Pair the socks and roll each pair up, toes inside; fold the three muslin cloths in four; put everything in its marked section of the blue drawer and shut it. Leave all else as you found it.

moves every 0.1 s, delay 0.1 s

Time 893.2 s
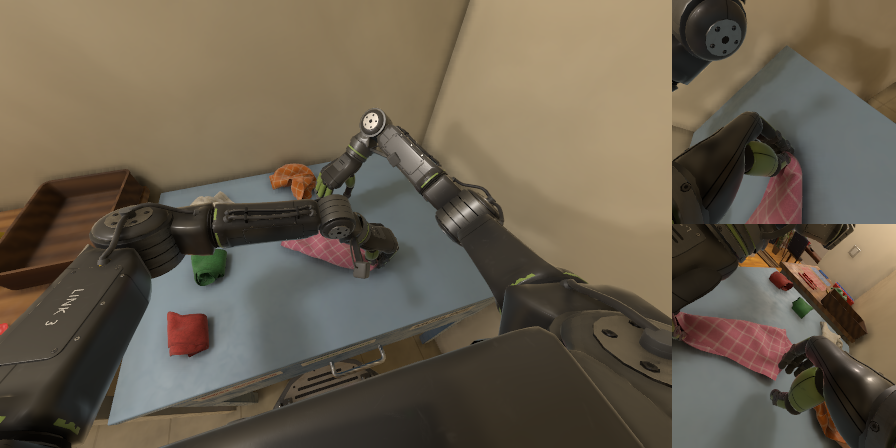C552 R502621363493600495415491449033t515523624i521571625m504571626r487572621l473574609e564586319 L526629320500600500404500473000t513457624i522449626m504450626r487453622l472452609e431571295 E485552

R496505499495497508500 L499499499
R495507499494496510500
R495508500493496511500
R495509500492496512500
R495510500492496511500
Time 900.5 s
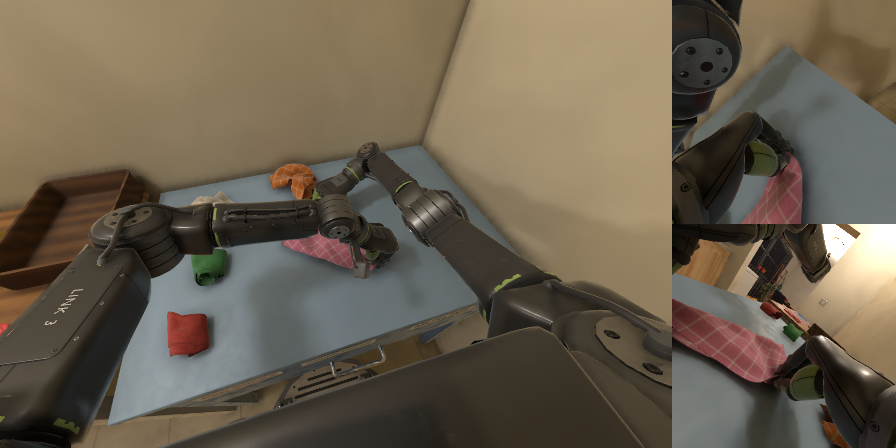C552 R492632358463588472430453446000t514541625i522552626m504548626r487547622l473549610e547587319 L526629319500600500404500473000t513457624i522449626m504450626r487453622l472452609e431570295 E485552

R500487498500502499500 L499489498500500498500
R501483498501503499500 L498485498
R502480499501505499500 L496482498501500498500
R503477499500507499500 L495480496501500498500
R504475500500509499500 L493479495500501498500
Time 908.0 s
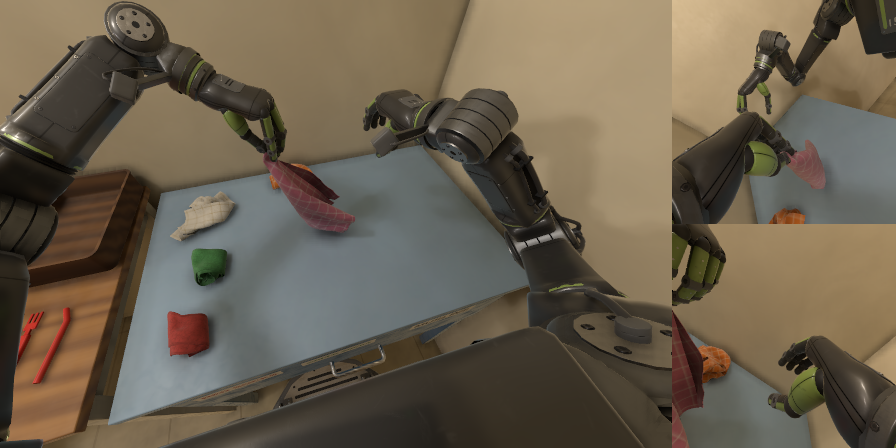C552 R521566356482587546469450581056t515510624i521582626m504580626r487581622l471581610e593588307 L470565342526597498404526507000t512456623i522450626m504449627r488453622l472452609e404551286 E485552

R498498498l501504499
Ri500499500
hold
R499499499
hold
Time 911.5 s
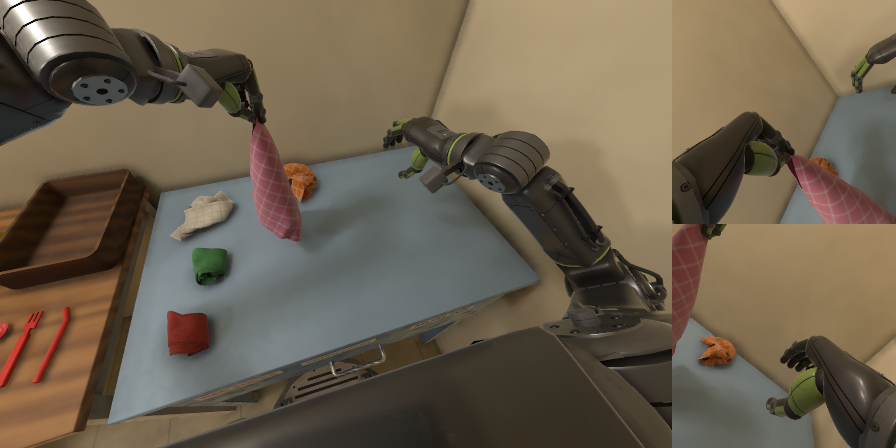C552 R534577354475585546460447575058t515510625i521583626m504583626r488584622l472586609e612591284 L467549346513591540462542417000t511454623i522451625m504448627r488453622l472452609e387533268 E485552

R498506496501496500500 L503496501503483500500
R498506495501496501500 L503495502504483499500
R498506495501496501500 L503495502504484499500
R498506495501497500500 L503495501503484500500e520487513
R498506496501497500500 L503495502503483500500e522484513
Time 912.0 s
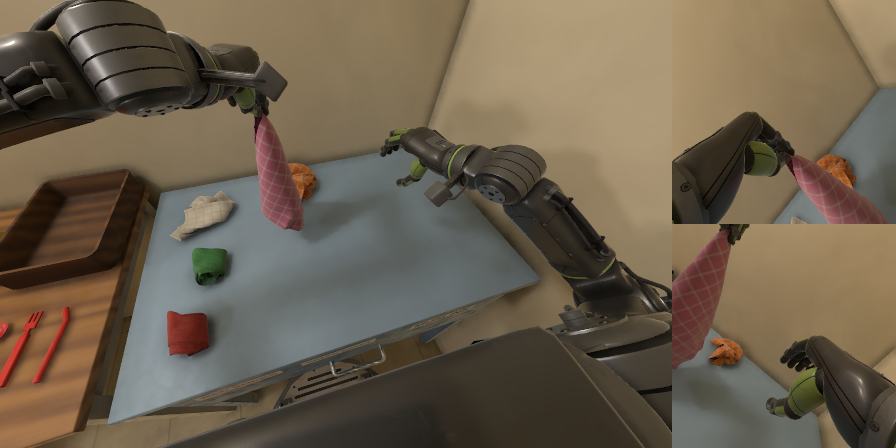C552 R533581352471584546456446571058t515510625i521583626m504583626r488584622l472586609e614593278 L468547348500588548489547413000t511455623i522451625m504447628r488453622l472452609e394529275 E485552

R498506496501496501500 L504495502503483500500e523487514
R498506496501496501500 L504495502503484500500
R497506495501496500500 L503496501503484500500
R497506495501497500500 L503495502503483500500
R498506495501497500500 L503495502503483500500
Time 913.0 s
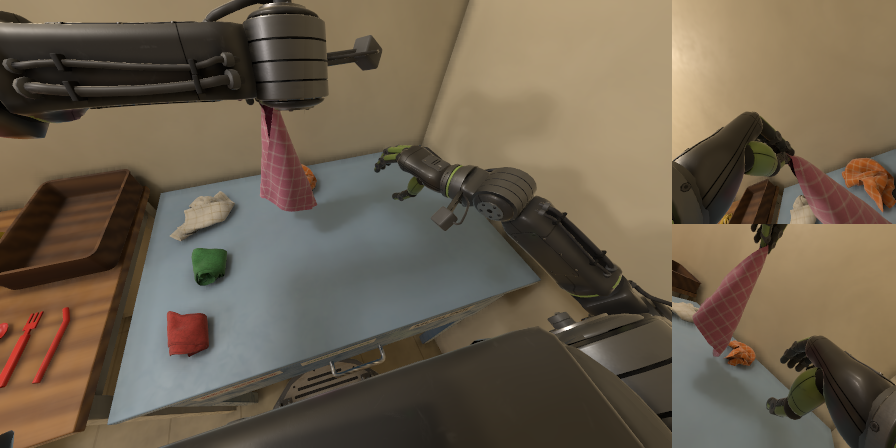C552 R531589349464582544448443563058t515510625i521583626m504583626r488584622l472586609e616594270 L471544352472583548539556427000t511455623i522451625m504447627r488453622l472452609e421517287 E485552

R498502497 L501497501501493499500
R498501498500499500500 L500498501501495500500e512493499
L500499499501497500500
Le505495498
hold
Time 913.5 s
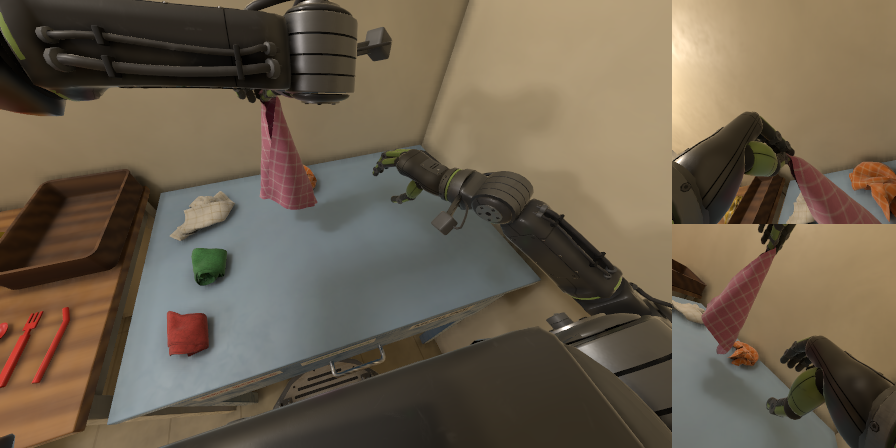C552 R530590348463582543446443562058t515510625i521583626m504583626r488584622l472586609e616594269 L472543352467582547548557433000t511455623i522451625m504447627r488453622l472452609e428512286 E485552

R499499498
L499499499
hold
hold
hold
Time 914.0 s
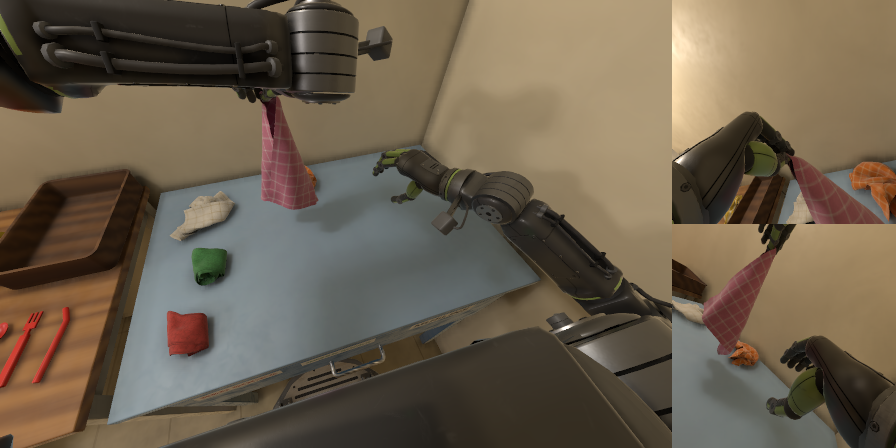C552 R530590348463582544446443562058t515510625i521583626m504583626r488584622l472586609e616594269 L472543352467582547548557434000t511455623i522451625m504447627r488453622l472452609e428511286 E485552

hold
hold
hold
hold
hold
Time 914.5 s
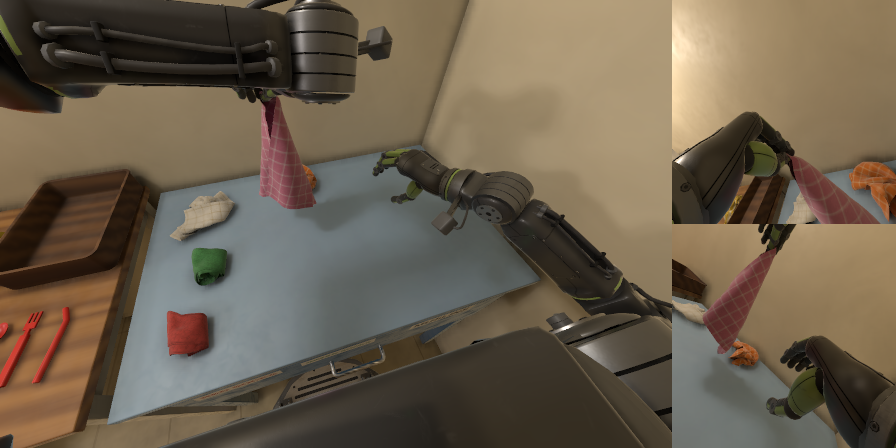C552 R530590348463582543446443562058t515510625i521583626m504583626r488584622l472586609e616594269 L472543352467582547548557433000t511455623i522451625m504447627r488453622l472452609e428511286 E485552

hold
hold
hold
hold
hold
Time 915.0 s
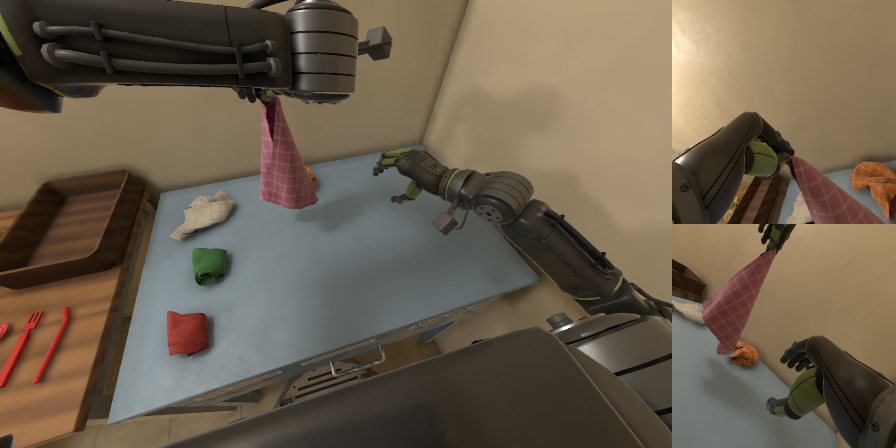C552 R530590348463582543446443562058t515510625i521583626m504583626r488584622l472586609e616594269 L472543352467582547548557433000t511455623i522451625m504447627r488453622l472452609e428511286 E485552

hold
hold
hold
hold
hold
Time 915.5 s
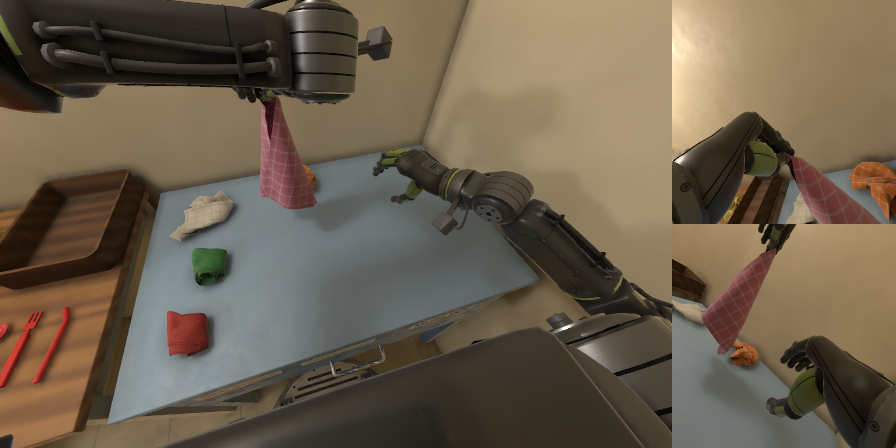C552 R530590348463582543446443562058t515510625i521583626m504583626r488584622l472586609e616594269 L472543352467582547548557433000t511455623i522451625m504447627r488453622l472452609e428511286 E485552

hold
hold
hold
hold
hold
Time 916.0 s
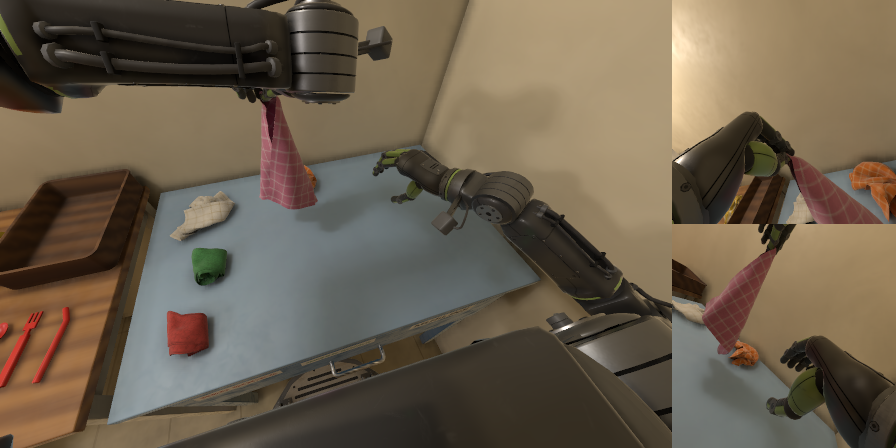C552 R530590348463582543446443562058t515510625i521583626m504583626r488584622l472586609e616594269 L472543352467582547548557433000t511455623i522451625m504447627r488453622l472452609e428511286 E485552

hold
hold
hold
hold
hold
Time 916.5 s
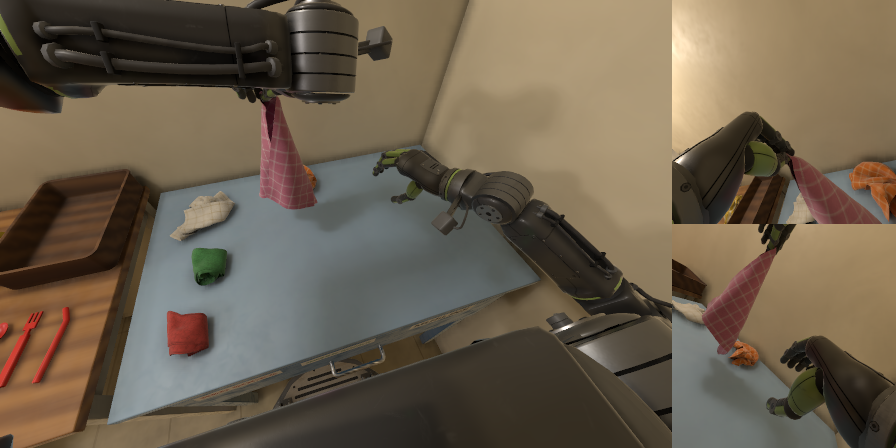C552 R530590348463582543446443562058t515510625i521583626m504583626r488584622l472586609e616594269 L472543352467582547548557433000t511455623i522451625m504447627r488453622l472452609e428511286 E485552

hold
hold
R499499499500500501500t500506500i500494500m500494500r500494500l500493500 L499499498500501500500
R499499499499501501500t500504500i500498500m500499500l500494500 L499499497499502500500
R498499499497502502500t501518498i500491499m500495499r500494500l500495500 L498498496499504500500
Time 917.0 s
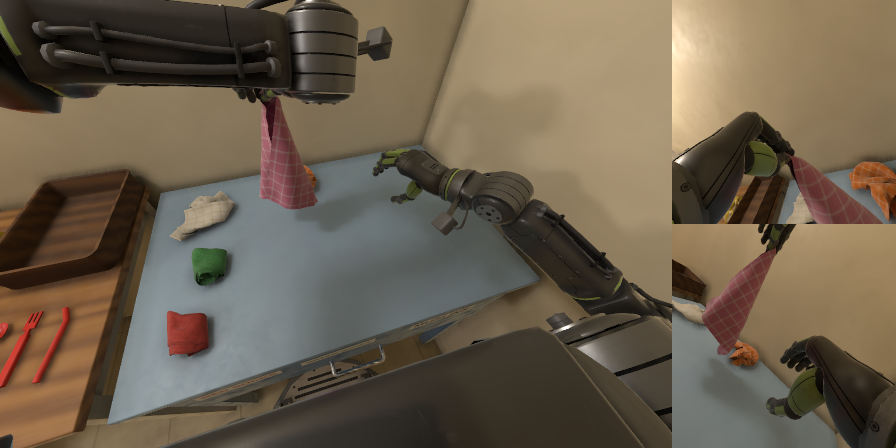C552 R530590348462582543447442562055t515511625i521581626m504582626r488582622l472584609e616594269 L472543352467582547547557433000t511455623i522451625m504447627r488453622l472452609e428511286 E485552

R498498500496503504500t500504500i500495500m500494500r500495500l500495500 L497498496499507500500
R498499500495504505500t499503500i500495500m500495500r500495500l500495500 L496498495499509500500
R497499500494505506500t499499500i500497500m500495500r500496500 L496499494499511500500
R496499500493506507500t500510498i500494499m500498499 L496499493498514500500
R496499501492507507500t502526493i500487497m500494498 L495499493498516500500
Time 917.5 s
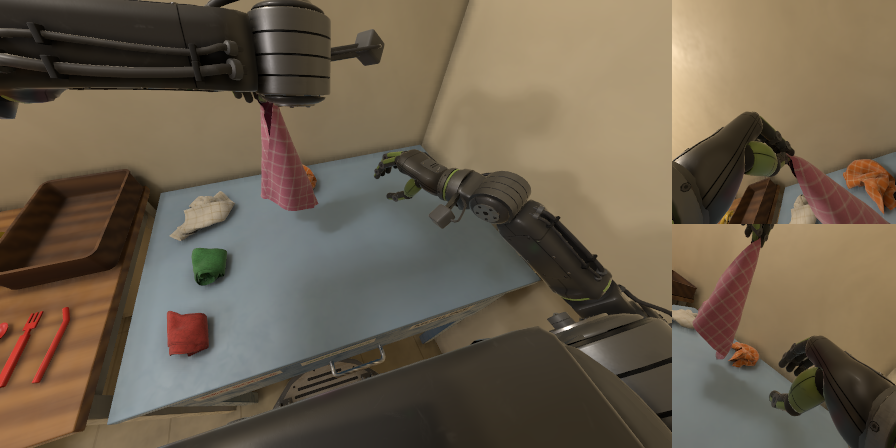C552 R529591349458582539455444570038t515521624i521573625m504574625r488573622l472575609e613598270 L471542351474583549537556426000t511455623i522451625m504447627r488453622l472452609e420511283 E485552

R497499501491507507500t500505500i500497500m500498500 L495498493498516500500
R497499500491507508500t499491502i500505501m500500501 L495498492498516500500e473503486
R497499500491507508500 L496498492497516500500e473504485
R496499501491507508500i500504501 L496498492497517500500e473507485
R496500501491507508500 L495499493498517499500
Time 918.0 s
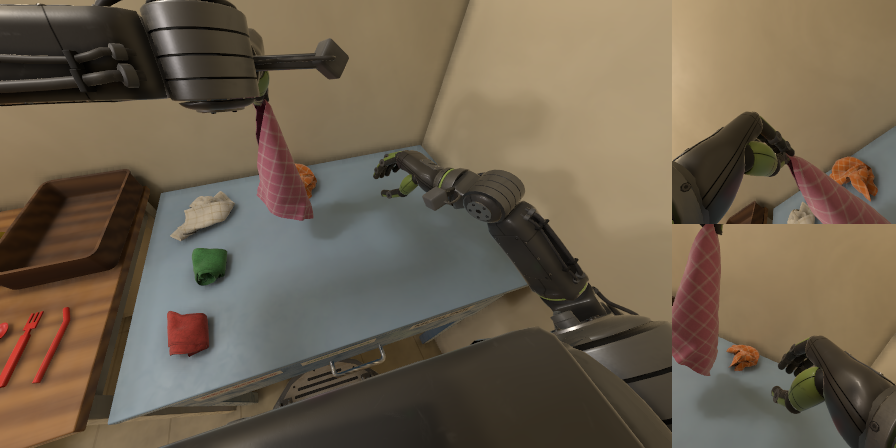C552 R528591349451581531473452583031t515525624i521571625m504572625r488573622l472575609e608604272 L470542347488585551513553416000t510454623i522451625m504447627r488453622l472452609e406514276 E485552

R497500501492508508500 L494499494498516499500
R497500500491508508500 L495499493497516500500
R497499500491507508500 L496498493498516500500
R497499500491507508500 L496498493498517500500
R497500501492507508500 L496498493498517500500
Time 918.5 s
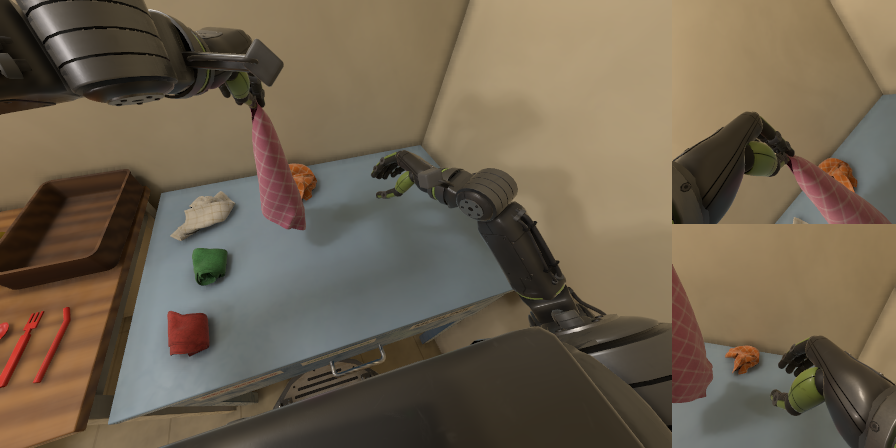C552 R526591350441577524494466594035t514522624i521572626m504572625r488573622l472575609e600610274 L468542344506587548483548414000t510454623i521452625m504446628r488453622l472452609e391521267 E485552

R496500501492507508500 L495498493498516500500
R497500500491507508500 L495499494497516500500e487507487
R497500500491507508500 L496499494497517500500e489506488
R497500500491507508500 L496498493498517500500
R497499501492506508500 L496498493498516500500
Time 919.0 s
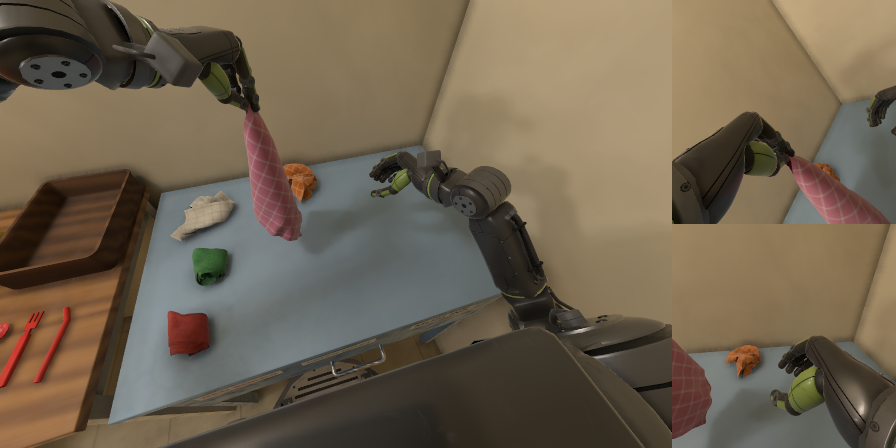C552 R524592351434572521509481598035t514522624i521572626m504572625r488573622l472575609e595613276 L467542341518589541460545420000t509454623i521452625m504446628r488453622l472452609e385524261 E485552

R496500501492505507500 L497498494498516500500
R496500500493503507500 L498499494498517501500
R496500500494501506500 L498499495498517501500
R496500501496499505500 L498499494498516502500
R495500501497497505500 L499499494499517502500
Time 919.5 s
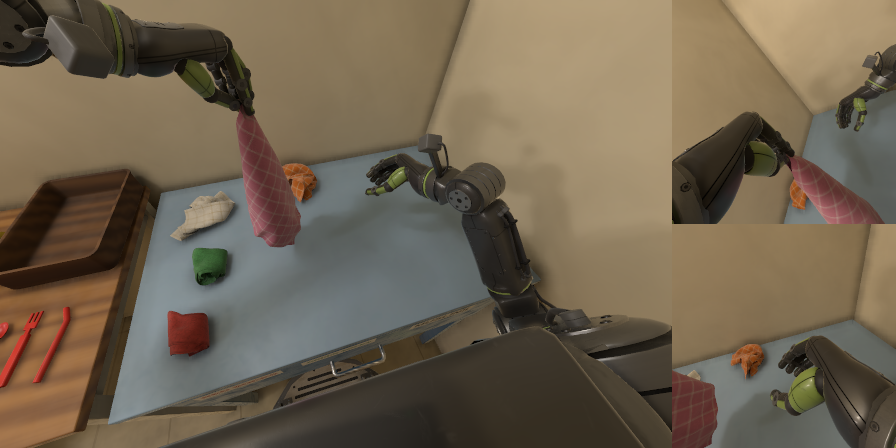C552 R521592351425564515518498598035t514522624i521572626m504572625r488573622l472575609e589616278 L466542338529591529435541436000t509454623i521452625m504447627r488453622l472452609e382532261 E485552

R494500501498494504500 L500499494500517502500
R494499501499492504500 L501499494500517503500
R494499502500492503500 L501499494499517503500e507503511
R494500502500492503500 L501499495499517503500e508503512
R493500501500491503500 L501499495500517503500
